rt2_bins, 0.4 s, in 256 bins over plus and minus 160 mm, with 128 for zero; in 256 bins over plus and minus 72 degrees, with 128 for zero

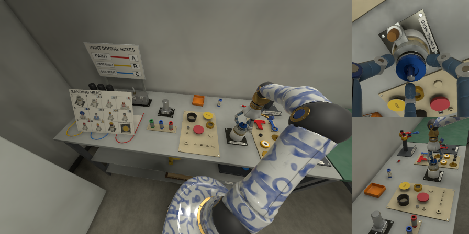R 537 -185 999, 0 0 -100, -54 84 0, 55, tips 0 -35 146, 31 18 146, -31 17 146. Base. Head 9 47. Camera 19 162 1563, 67 10 -73, 15 -99 0

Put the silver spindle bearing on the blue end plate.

0 131 166 148 128 128 131 178 128 134 128 122 125 128 134 125 128 128 128 128 128 128
